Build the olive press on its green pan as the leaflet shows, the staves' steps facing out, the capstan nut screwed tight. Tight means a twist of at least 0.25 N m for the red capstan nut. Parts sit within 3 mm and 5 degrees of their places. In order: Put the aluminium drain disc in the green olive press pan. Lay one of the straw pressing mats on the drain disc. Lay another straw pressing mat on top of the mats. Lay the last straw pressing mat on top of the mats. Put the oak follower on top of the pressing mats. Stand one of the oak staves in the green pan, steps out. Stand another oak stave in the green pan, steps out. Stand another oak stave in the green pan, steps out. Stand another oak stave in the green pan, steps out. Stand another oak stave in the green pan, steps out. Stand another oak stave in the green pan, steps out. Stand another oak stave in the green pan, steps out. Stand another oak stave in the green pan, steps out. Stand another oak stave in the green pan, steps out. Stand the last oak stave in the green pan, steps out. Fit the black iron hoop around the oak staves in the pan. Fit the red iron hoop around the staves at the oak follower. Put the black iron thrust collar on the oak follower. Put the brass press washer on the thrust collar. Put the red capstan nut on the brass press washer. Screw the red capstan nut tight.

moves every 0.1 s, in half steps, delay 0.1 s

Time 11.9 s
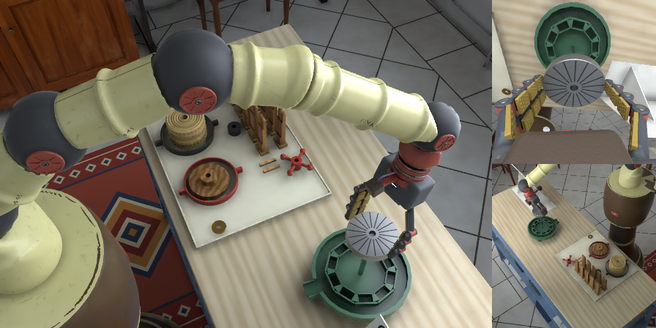C554 R549734377477596484555499416100e473618377

R497586499
R498588501
R496590501
R497588502
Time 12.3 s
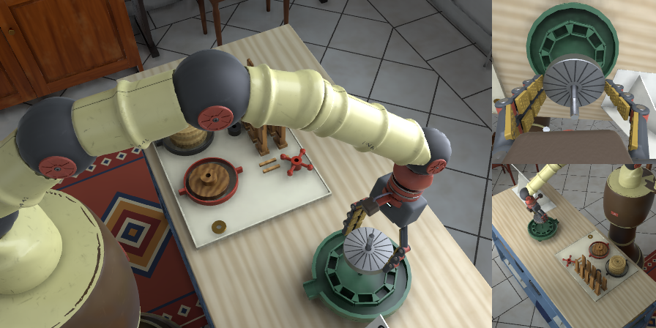C554 R550755376477596483555499416100e478630377

R498578501
R497566499499500498518
R497544499
R497524502
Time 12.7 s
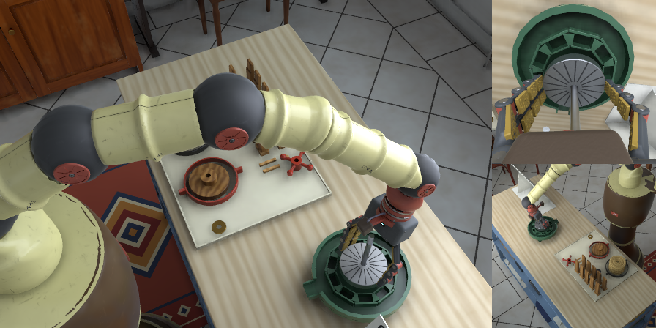C554 R550770376477596483555498416100e481640378

R497508502502500499500
hold
hold
hold
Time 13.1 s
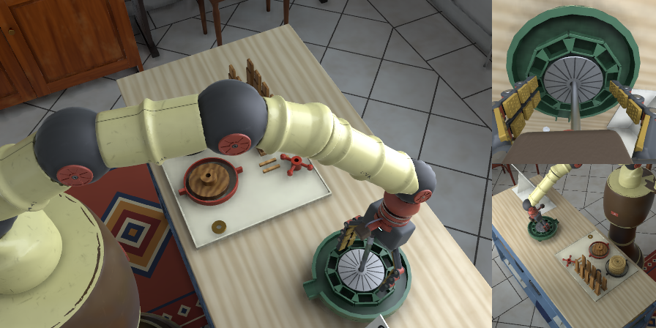C554 R550772377478596484555498416118e482641378

hold
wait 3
R494496499
hold
hold
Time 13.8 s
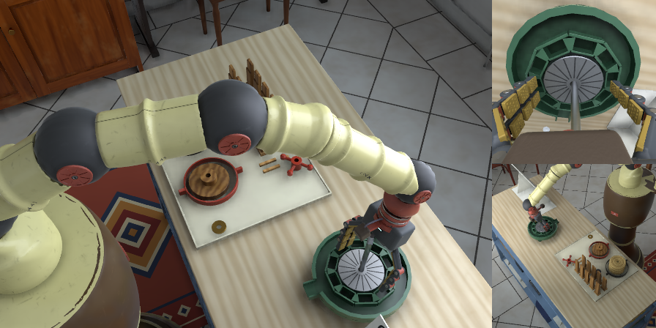C554 R549772376478596484555498416118e481640378

hold
R497478499
R498456501
R497434502
R496428508500500500504
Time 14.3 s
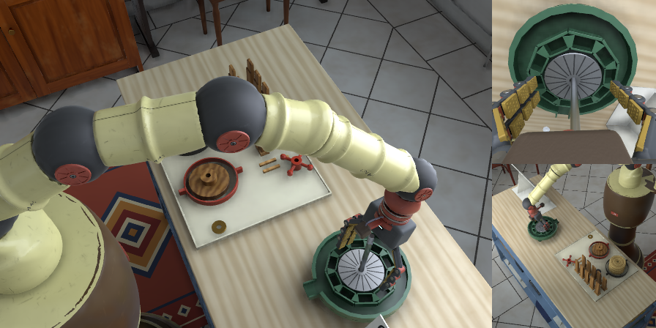C554 R550766376478596484555498416118e480635378

R496436529
R494452557
R490472586
R485486604
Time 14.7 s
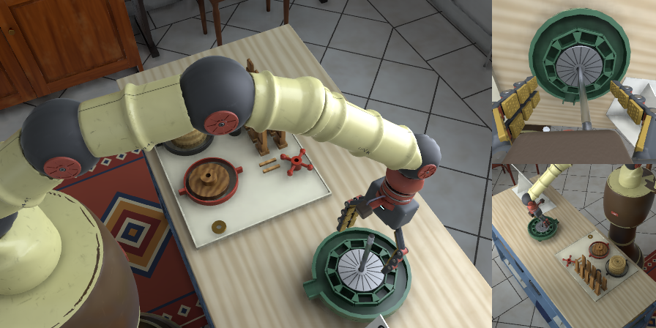C554 R549755384478596484555498416119e477630383

R467496609
R449498604
R432498596
R423498590
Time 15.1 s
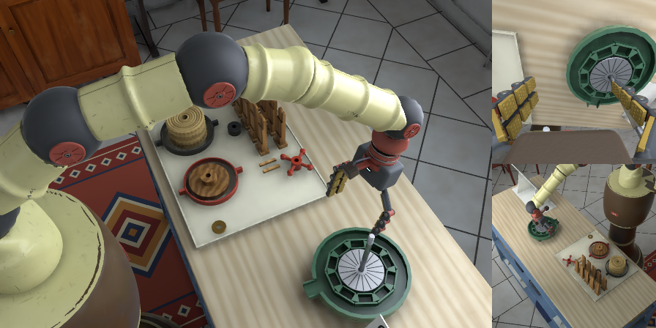C554 R542755406478596483555498416122e472627395

R418498586
R416498583
R411500579
R410500577
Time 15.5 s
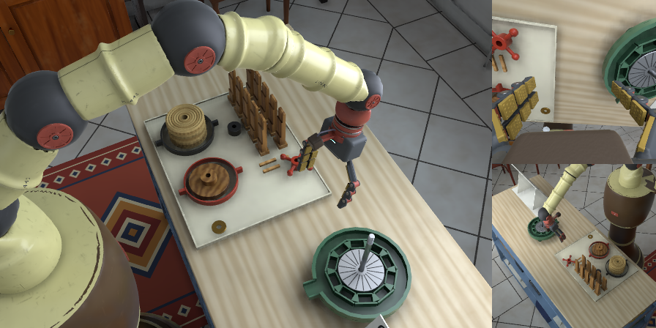C554 R525755424478596483555498416122e464621405

R407500574
R407498574
R406498572
R406498572
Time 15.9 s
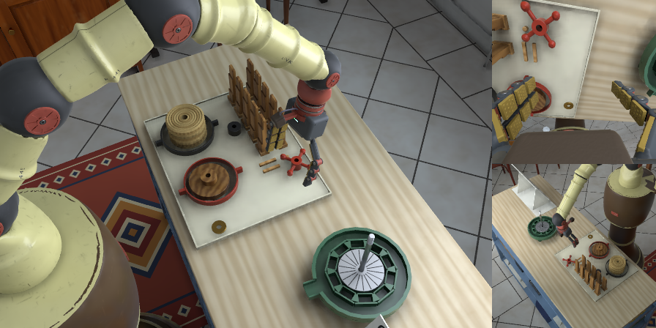C554 R506755439478596483555498416122e455616413

R406500572502500503500
R403500572
R405500570
R406500572
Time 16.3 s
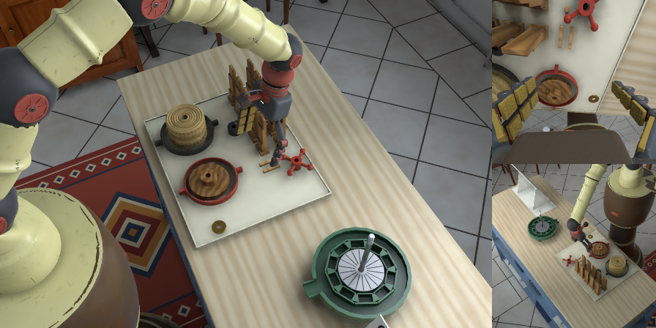C554 R487755454477596483555499416122e445613422

R406500572
R403500572
R406500572
R406500572
